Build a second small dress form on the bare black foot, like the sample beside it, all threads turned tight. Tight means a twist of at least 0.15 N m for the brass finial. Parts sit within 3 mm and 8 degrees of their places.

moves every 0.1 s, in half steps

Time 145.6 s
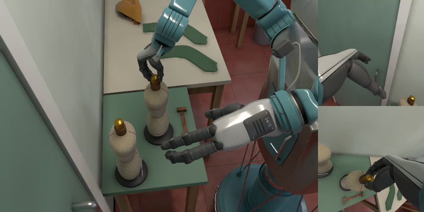C552 R489663408517598486426522563019t512529624i524562625m506564625e536599462 L509603318436567538566521572096t515512623i521394624m504394625e616582276

Rt508526490i498487495m499487494
Rt508525491
Ri498488496m499488495
R500498500500506498500t508524492
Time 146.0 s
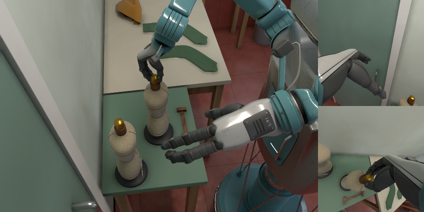C552 R489663408517597485426522563019t512529624i524562625m506564625e536599462 L509603318436567538566521572096t515512623i521394624m504394625e616582276

R502500500500516498500
R500500500500518500500t508523492m499489495
Rt508522492i498489496
hold
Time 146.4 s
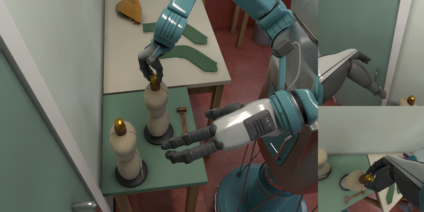C552 R489663408516597484432522570019t513529624i524562625m506563625e536599461 L509603318436567538566521572096t515512623i521394624m504394625e616582276

hold
R502500500500516500500e501492488
R502498500500528500500t509523492i497488496
R500498500500522500500
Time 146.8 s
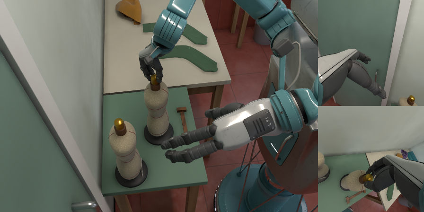C552 R490663408514597482439522576019t513530624i525563625m505563625e536597459 L509603318436567538566521572096t515512623i521394624m504394625e616582276

Rt509524491i497487495
hold
hold
hold
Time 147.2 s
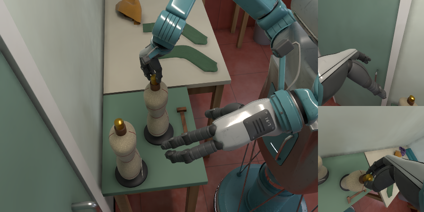C552 R489663408513597482442522578019t514530624i524563625m505563625e536597459 L509603318436567538566521572096t515512623i521394624m504394625e616582276

Rt509525491i497486495m500488495
hold
hold
hold
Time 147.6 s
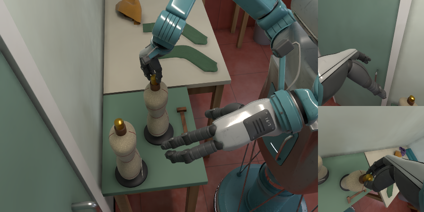C552 R489663408513597482441522578019t514530624i524563625m505563625e536597459 L509603318436567538566521572096t515512623i521394624m504394625e616582276

R500498500500510498500
R500498500500516498500
R500498500500512500500
hold
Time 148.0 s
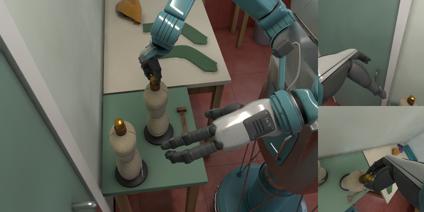C552 R489663408513597481447523582019t514530624i524563625m505563625e535597457 L509603318436567538566521572096t515512623i521394624m504394625e616582276

hold
hold
R500498500500510500500
R500498500500516500500
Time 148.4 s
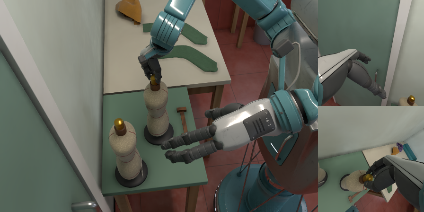C552 R489663408512597481450522584019t514530624i524563625m505563625e535597457 L509603318436567538566521572096t515512623i521394624m504394625e616582276

R500498500498512500500
hold
R500498500500502500500
hold
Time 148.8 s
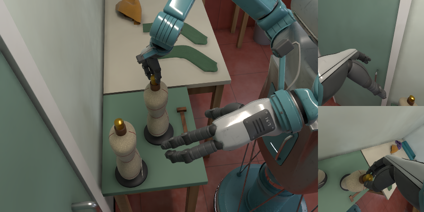C552 R489663408511597480453523585019t514530624i524563625m505563625e535597457 L509603318436567538566521572096t515512623i521394624m504394625e616582276

hold
R498498500500478500500
R498498500500454500500e507500523
R498498500500446500500t509525491m500489496
